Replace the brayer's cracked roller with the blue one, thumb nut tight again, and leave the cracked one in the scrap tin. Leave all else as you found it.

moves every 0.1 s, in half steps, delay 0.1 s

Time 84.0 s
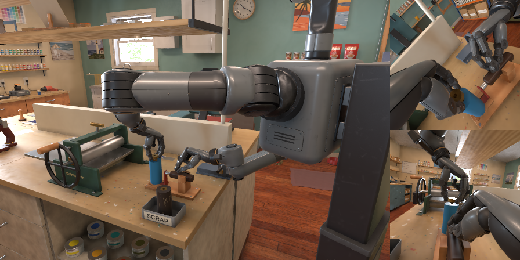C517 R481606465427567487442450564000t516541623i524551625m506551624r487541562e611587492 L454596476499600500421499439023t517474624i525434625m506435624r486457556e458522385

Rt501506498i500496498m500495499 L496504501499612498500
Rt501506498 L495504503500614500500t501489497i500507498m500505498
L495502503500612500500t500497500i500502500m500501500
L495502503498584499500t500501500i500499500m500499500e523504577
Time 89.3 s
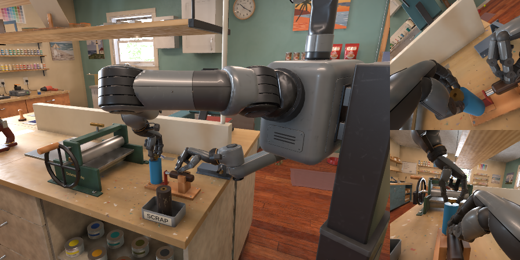C517 R481606465427567487442449564000t516540623i524549624m506551625r487541562e610588493 L454596476499600500455499411024t517473623i525433624m506433624r486458556e459523376

L495506503499602498500
L495504503499610498500
L495504505499612498500
L495504505498612499500t501491498i500504499m500503499e521512614
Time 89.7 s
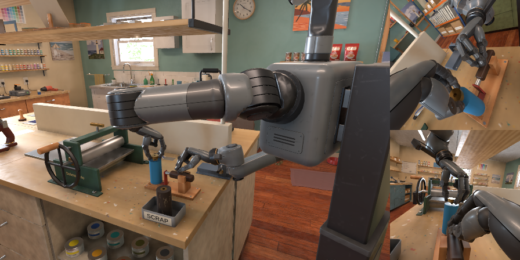C517 R481606465427567487442450564000t516540623i524549624m506550625r487541562e610588493 L454596476500600501405500468024t517473623i525432624m506433624r486458556e459532395

L495504503498614501500t500498500i500501500m500501500
L495504503498578501500t500501500i500499500m500499500
L497504503498492501500t500502500i500499500m500499500
L496506499498420501500t500502500i500498500m500498500e481496435
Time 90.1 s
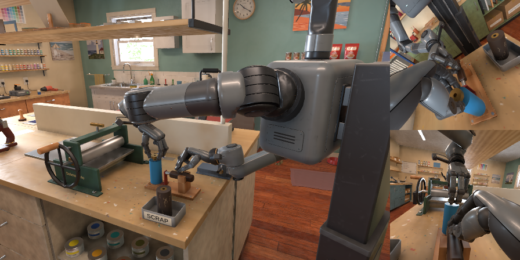C517 R481606465427567487442450564000t516540623i524549624m506550625r487541562e610587493 L454596477500600501404500529027t518474624i526431625m506432624r486458556e462533407

L495504495498392499500t500502500i500498500m500497500
L495502495500386500500t500506500i500495500m500495500r500501503
L498502499500386500500i500496500r500502506e488476391
L499502502500390500500r500503507
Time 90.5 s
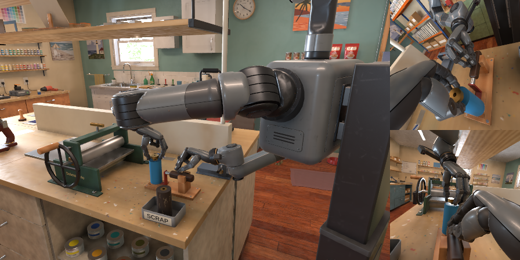C517 R481606465427567487442450564000t516540623i524549624m506550624r487541562e610586493 L454597476499600500412499453034t517478624i526427625m506428624r487458558e459529385

L500502500500400500500r500501506e501460421
L498504499500410500500m500499500r500500504e502452438
L498502501502418501500r500499503
L499502502502424499500r500500502
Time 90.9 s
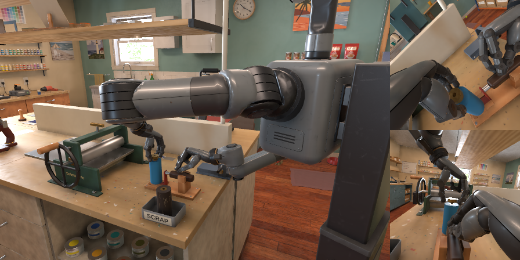C517 R481606465427567487442450564000t516540623i524549624m506550624r487541562e610587493 L454597476499600499464499407039t517481623i526425625m506426624r487460565e459521372

L501500502502428499500e505512466
Re501502498 L501500502500428500500e509546467
L499502502500420500500e511574476
L495502503502414501500
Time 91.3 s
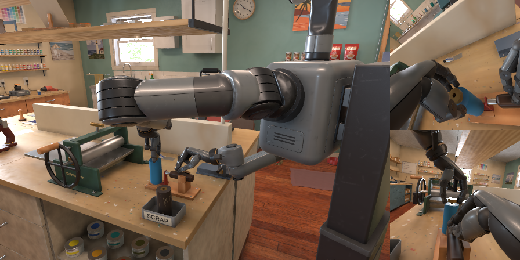C517 R481606465427567487442450564000t516540623i524549624m506550624r487541562e610587493 L454597476500600499518499402039t517481623i526425625m506426624r487460566e461528365

L495502503501404502500
L496502505499394502500
L496502505499388502500
L495502505499388502500t500498500i500502500m500501500
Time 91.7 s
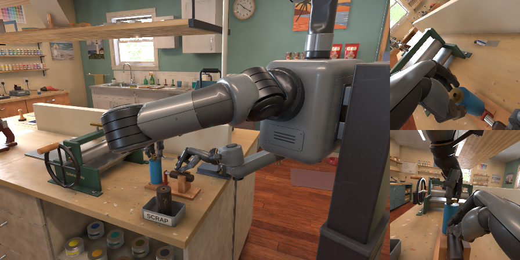C517 R481606465427567487442450564000t516540623i524549624m506550624r487541562e610587493 L454597476500600500580500440039t517481623i526425625m506426624r487460566e462542373

L495502503498388499500t500492500i499507500m500507500e511554596
L497502503498392499500t500488500i499512500m500511500
L498502501496430501500t500492500i499508500m500508500
L498502501496474501500t500497499i500499500m500499500
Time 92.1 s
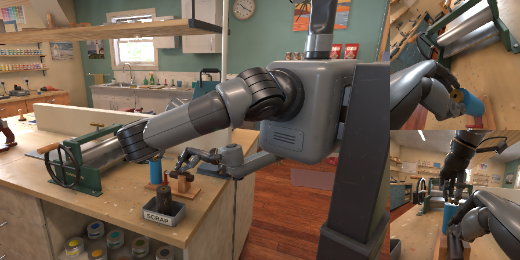C517 R481606465427567487442450564000t516540623i524549624m506550624r487541562e610587493 L454597477500600501599500517026t516476624i525433625m506433625r487460566e465552390

Lt501492497i500501498m500500498r500500498
Lt502485496i500504498m500504498r500500497
L498502501498504499500i500506498m500505498
L495502503500540500500t501485496i499508498m500507498r500500497
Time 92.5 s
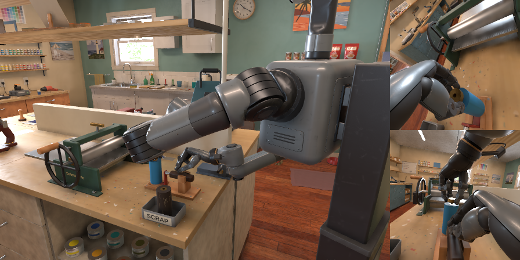C517 R481606465427567487442450564000t516540623i524549625m506550624r487541562e610587493 L454597476500600500598500518025t517474623i525432624m506432624r487460564e465552391

L496502501501584498500m500507498r500500497e479458424
L496502499501608498500
L498502499501614498500r500500497
L498502499502614499500t501485496e496440416
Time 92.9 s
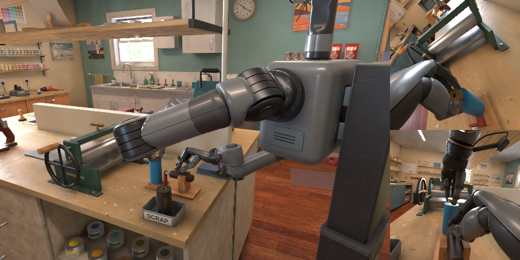C517 R481606465427567487442450564000t516540623i524549625m506551625r487541562e610587493 L454597476500600499591500459024t517474623i525433624m506433624r487460561e462543374

L498502499502612499500
L498502499502602499500r500499498e498440462
L498504501501592498500e494436486
L496504501501584498500
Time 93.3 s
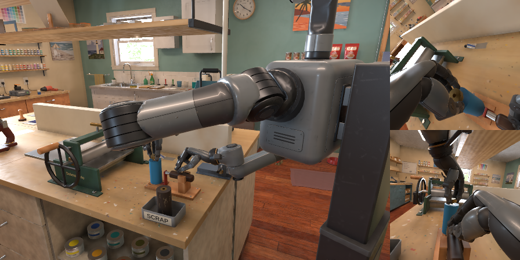C517 R481606465427567487442450564000t516540623i524549625m506550625r487541562e610587493 L454597476499600499535500406024t517473623i525433624m506432624r487459559e461529365

L496504501501578498500r500499498
L494504500501576498500
L494504500501578498500
L495504503501582498500e495534542
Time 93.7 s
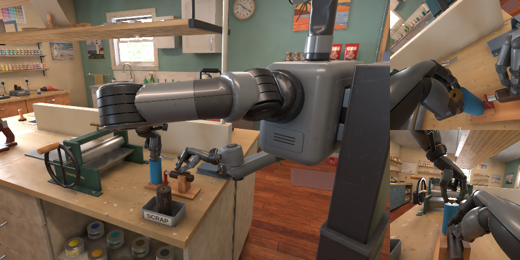C517 R481606464427567487442450564000t516540623i524550625m506551625r487541562e610588493 L454597476499600500478500403024t517473623i525433624m506433624r487458557e460525370

L495502503501588498500
L495502503499598498500
L496502505499606498500
L496502505501612498500
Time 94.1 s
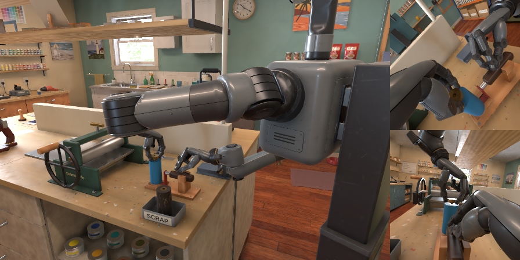C517 R481606465427567487442449564000t516540623i524550625m506551625r487541562e610587493 L454597476499600500421500439024t517473623i525433624m506432624r487458556e459534385

L496502505500614500500t501487497i499507499r500499500
L496502505498614499500t500494499i500503499m500503499e523502614
L496502505498610499500t500501500i500500499m500499500r500501500
L496502505498546499500i500499500r500501500
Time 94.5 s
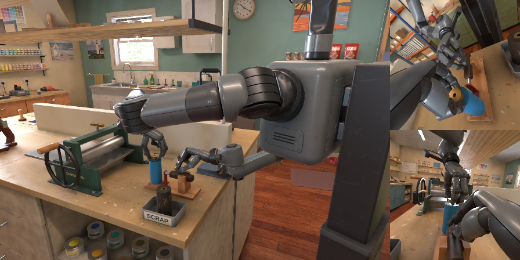C517 R481606465427567487442450564000t516540623i524550625m506551625r487541562e610587493 L454597476500600501401500517025t517474623i525432624m506432624r486457556e463536407

L498502501498458501500t500502500i500499500m500498500
L495504495498404501500t500502500i500498500m500498500e477500417
L495502495500388500500t500504500i500496500m500496500
L498502499500386500500e485488388
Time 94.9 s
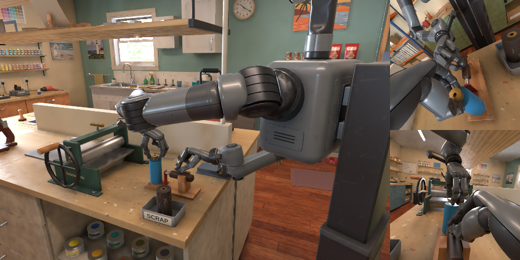C517 R481606465427567487442450564000t516540623i524550625m506551624r487541562e610587493 L453597476499600500401499485030t517476623i526429624m506430624r487458556e460535394

L501502502501388498500r500500501
L501502502501394498500t500502500m500499500r500501505e498468400
L500502500500400500500t500502500m500499500
L498504499500406500500i500499500r500501505
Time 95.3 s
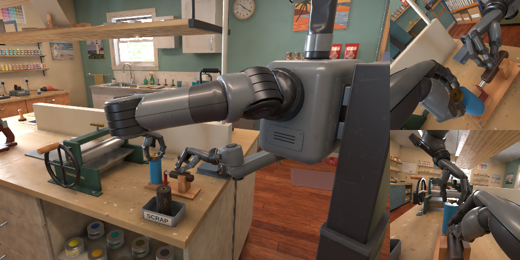C517 R481606465427567487442450564000t516541623i524550625m506551625r487541562e610587493 L454597476499600499443499418036t517479623i526427624m506427624r487459559e459530374

L499502502502414501500r500500506
L503502503502422499500r500500505e510504457
L505502504502422499500e514546464
L501502504502414501500e518580478
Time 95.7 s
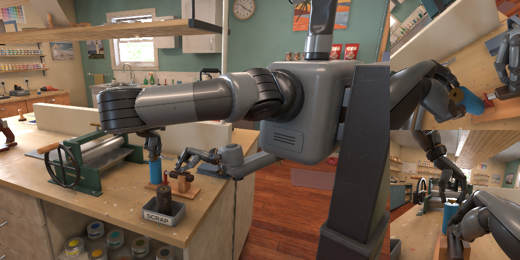C517 R481606465427567487442450564000t516541623i524550625m506551625r487541562e610587493 L454597476500600499502499400038t517480623i526426624m506426624r487460566e462531365

L497502503501406502500r500500501
L495502503499398502500m500499501
L496500505499390502500
L496502505499388502500
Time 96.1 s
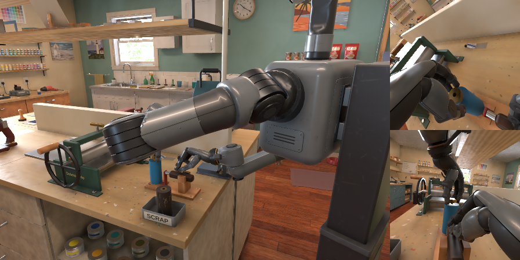C517 R481606465427567487442450564000t516541623i524550625m506551625r487541562e610587493 L454597476501600499567499426038t517480623i526426624m506426625r487460567e464547369

L496502505499388502500t500498501i500501501m500503500e511554590
L497502503498388501500t500493501i499507501m500509500e514542601
L497502503498396501500t500489500i499511500m500512499
L499502502498434501500t500497499i500502499m500502499
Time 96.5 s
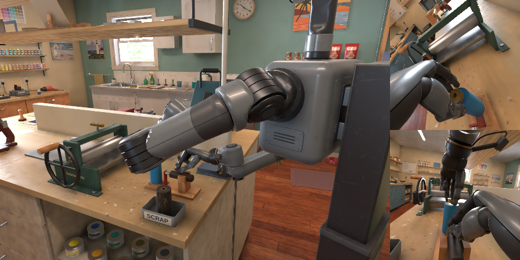C517 R481606465427567487442450564000t516541623i524550625m506551625r487541562e610587493 L454597476500600501600500499030t517477624i526429625m506430625r487460567e468557388

Lt501492498i500502499m500502499r500500498
L498502501498496499500t502486496i500505498m500505497r500500497
Lt502484496i499508498m500509497
L496500501498508499500r500500497
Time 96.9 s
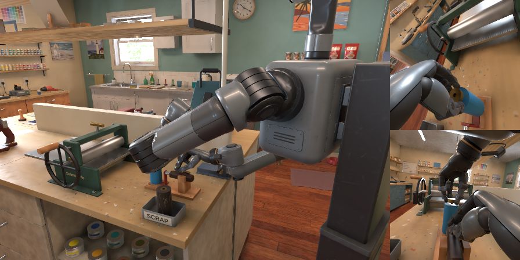C517 R481606465427567487442450564000t516541623i524550625m506551625r487541562e610587493 L454597476500600500598500519025t517474623i525432624m506433624r487459565e469559391

L496502501500546500500t502485496i499508498r500500497e483474458
L498502501500588500500
L498500499500608500500t501484496r500500497
L498502499501612498500
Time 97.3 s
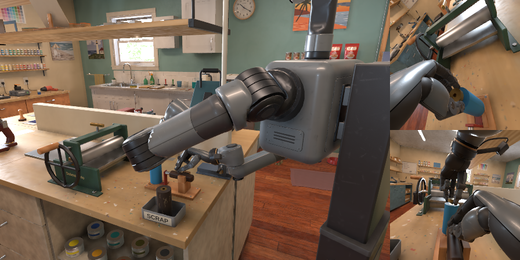C517 R481606465427567487442450564000t516541623i524550625m506551625r487541562e610587493 L454597476500600499597500476024t517473623i525433624m506434624r487459561e465551378

L498502501501614498500e488432416
L499502502502612499500r500499497
L498502499502602499500
L498504499501592496500e490436483
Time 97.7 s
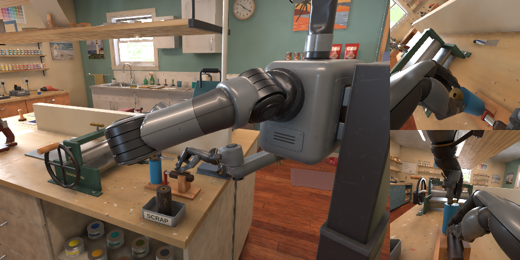C517 R481606465427567487442450564000t516541623i524550625m506551625r487541562e610587493 L454597476499600499548500412024t517473623i525432624m506433624r487459558e463538364

L498504501501586498500
L496504501501582498500r500499499
L496504501501580498500
L496504501501584498500
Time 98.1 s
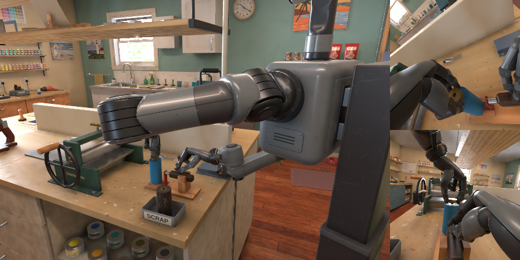C517 R481606465427567487442450564000t516541623i524550625m506551625r487541562e610587493 L454597476499600500487500401024t517473623i525432624m506433624r487458557e461530368

Rm500495498 L498502501500590500500
L497502503501596498500
L497502503499604498500
L497502503498610499500
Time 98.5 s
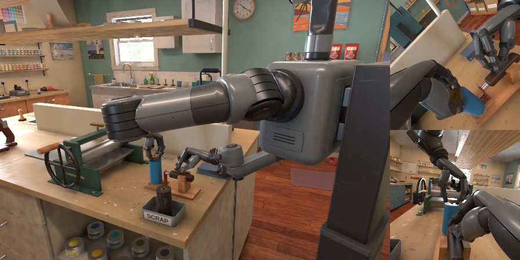C517 R481606465427567487442450564000t516541623i524550625m506551625r487541562e610587493 L454597476500600501428500431024t517473623i525432624m506433624r486458556e459536382

L497502503498612499500e510508615
L497502503498612499500t500490498i500505499m500505499e516494616
L497502503498614499500t500498500i500501500m500501500
L497500503498586501500t500501500i500499500m500499500
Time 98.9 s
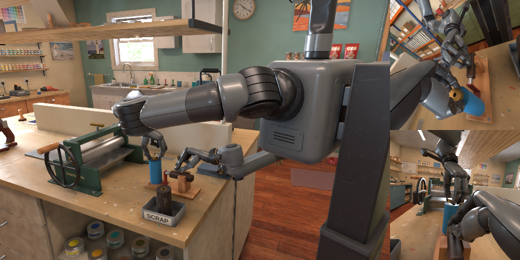C517 R481606465427567487442450564000t516541623i524550625m506551624r487541562e610587493 L454597476500600501400500507024t517473623i525432624m506433624r486458556e462536405

L498502501498502501500t500501500i500499500m500499500e500498506
L496504499498426501500t500502500i500498500m500498500e482496437
L495504495500392500500t500502500i500498500m500497500
L497504495500386500500t500505500i500495500m500495500r500501502
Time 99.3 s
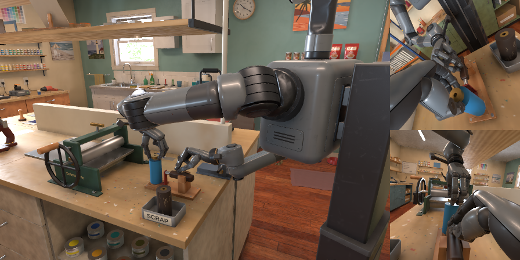C517 R481606465427567487442450564000t516541623i524550625m506551624r487541562e610587493 L454597477500600500400500496029t517476624i526430624m506431624r486458556e461536397

L501502498500386500500t500505500m500495500r500501505e487484387
L500502500500388500500m500496500r500501505
L498504499500396500500i500499500r500501505
L498504499500402500500r500501505
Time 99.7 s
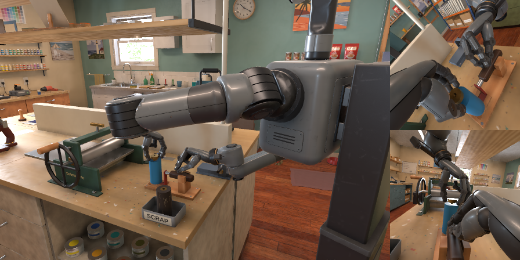C517 R481606465427567487442450564000t516541623i524550625m506551624r487541562e610587493 L454597476499600499436499424038t517480624i526425624m506426624r487459561e459531375

L500502500501410498500r500501505
L501502502502418499500
L501502502502422501500e511524466
L503502503500416500500e517566469
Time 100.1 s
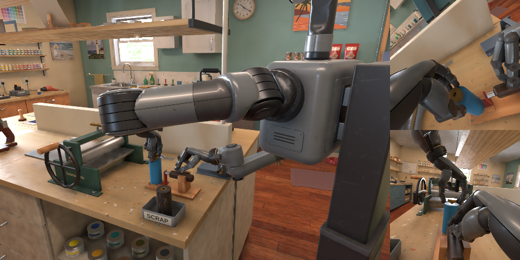C517 R481606465427567487442450564000t516541623i524550625m506551624r487541562e610587493 L454597476500600499494499400039t517481624i526425624m506425624r487460566e461530366

L499502502502406501500e519580484
L497502503502398501500
L495500503499392502500
L496500505499388502500
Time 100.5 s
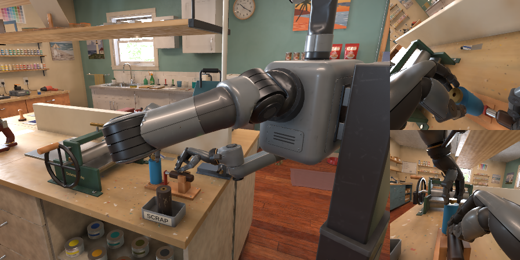C517 R481606464427567487442450564000t516541623i524550625m506551624r487541562e610587493 L454597476501600499568499427039t517481624i526425624m506425624r487460567e464546367

L496500505499386502500e512562584
L497502503499386502500t500494500i499506500m500506500e513548597
L495500503499388502500t500488500i499511500m500511500
L497500503497416503500i499511500m500511500
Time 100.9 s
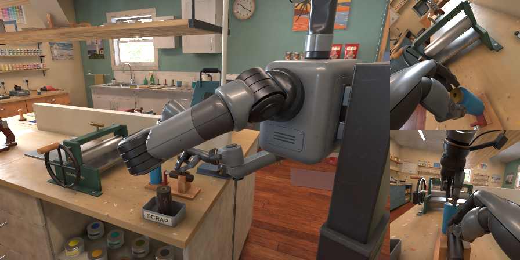C517 R481606465427567487442450564000t516541623i524550625m506551624r487541562e610587493 L454597476501600501600499492034t517478624i526428625m506428624r487460567e467557386

L499500502498460501500t500498500i500499500m500500499
Lt501493498i500500499m500500498r500500498
Lt502487496i500503498m500503497r500500497
Lt502486496i500506498m500505498
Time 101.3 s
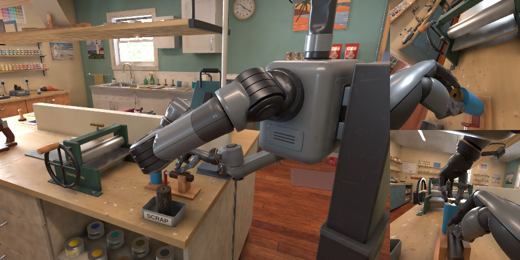C517 R481606464427567487442450564000t516541623i524550625m506551624r487541562e610587493 L454597476500600500598500519026t517474624i526431624m506432624r487460566e469560391

L495502503500528500500t502485496i499509498m500508498r500500497e488482476
L495502503500570500500r500500497
L496502499500598500500
L496502499500606500500m500506499r500500497e480446407
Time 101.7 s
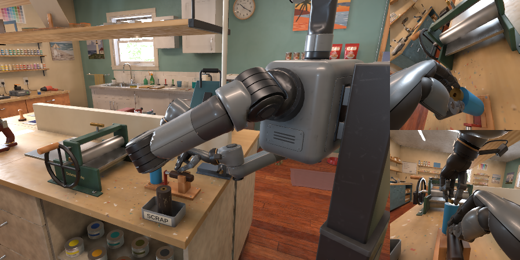C517 R481606465427567487442450564000t516541623i524550625m506551625r487541562e610587493 L454597476500600500599500486024t517473623i525432624m506434623r487460562e466554380

L498502501501608498500
L499502502501608498500
L500502500502606499500r500499498
L500504500503604497500e490430468
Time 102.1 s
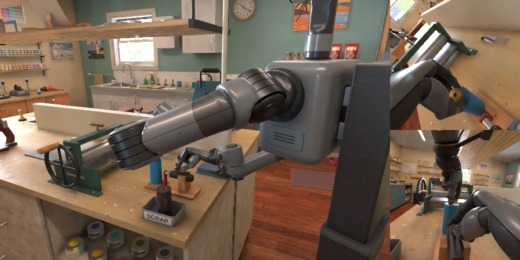C517 R481606465427567487442450564000t516541623i524550625m506551624r487541562e610587493 L454597476499600499560499420024t517473623i525432624m506433624r487460559e464542365

L498504499501598496500
L498504501501588498500r500499498
L498504501501580498500
L498504501501580498500
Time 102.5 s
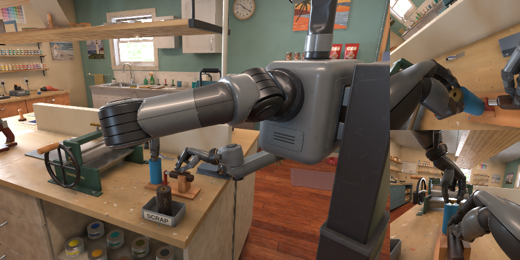C517 R481606465427567487442450564000t516541623i524550625m506551624r487541562e610587493 L454597476499600499494499400023t517473623i525432624m506433624r487458557e461531366

L498504501501584498500
L498502501501590498500
L497502503501598498500
L497502503500604500500
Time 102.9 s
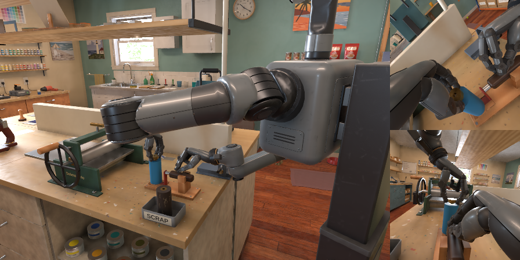C517 R481606465427567487442450564000t516541623i524550625m506551624r487541562e610587493 L454597476500600500436500423023t517473623i525432624m506433624r487458556e460536379

L497502503500606500500e504514605
L497502503498608499500
L497502503498608501500e516490608
L497502503499606502500t500491498i500505499m500503499r500499500
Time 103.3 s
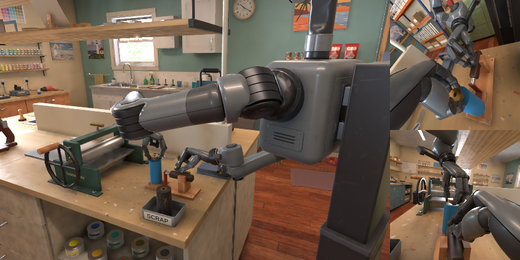C517 R481606465427567487442450564000t516541623i524550625m506551624r487541562e610587493 L454597476501600501400501492023t517473623i525432624m506434624r487458556e462537401

L497500503499606502500t500498500i500501500m500501500r500499500e524486585
L495500503498572501500t500501500i500499500m500499500r500501500e517476559
L496502501498490501500t500501500i500498500m500498500r500501500
L496502499499420502500t500502500i500498500m500497500e478496444
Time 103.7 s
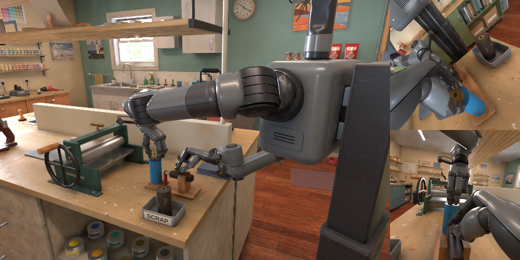C517 R481606465427567487442450564000t516541623i524550625m506551624r487541562e610587493 L454597477500600500412500548027t518475624i526431625m506433624r487458556e464534411

L495504496499392502500t500502500i500497500m500497500
L495504496499386502500t500506500i500495500m500494500r500501503
L498504499500386500500i500497500r500501505
L498502499500386500500t500504500i500497500m500496500r500501508
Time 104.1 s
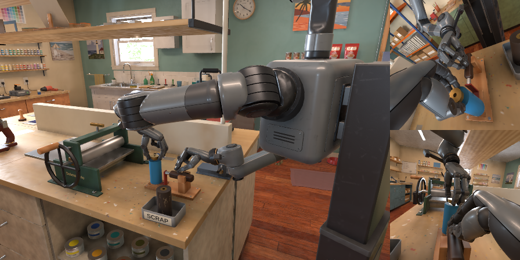C517 R481606465427567487442450564000t516541623i524550625m506551624r487541562e610587493 L454597476499600500404499473035t517479624i526427625m506428624r487459558e459534391

L498502499500386500500e496474393
L498502499502392501500r500500505
L498502499502406501500
L499502502502418501500r500500502
